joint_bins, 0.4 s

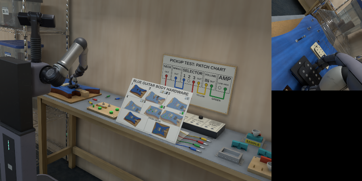R joints 139 3 28 104 33 -28 -100, 441 79 71, 4 2 -100, 2 100 2, 40, tips 13 11 104, 21 63 105, 6 63 105, -8 36 47. Torso joints 774. Base. Camera -936 -1417 655, 80 52 -28, 56 -82 8

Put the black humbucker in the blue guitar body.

126 128 128 127 128 129 127 78 128 128 128 128 128 128 128 127 127 128 128 128 128 128 128 128
